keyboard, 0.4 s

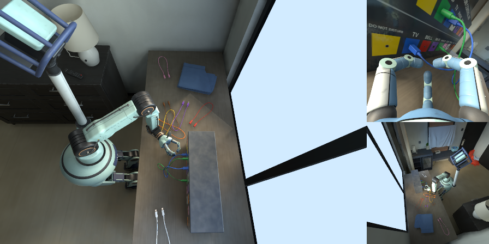R 8 1144 333, 66 3 -75, -75 5 -66, 23, tips 0 -19 133, 17 10 133, -17 10 133. Base. Camera 1208, 4 89 45, 100 -5 0

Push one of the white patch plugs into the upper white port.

> a52 r38 w26 k1 q5 j10 x1
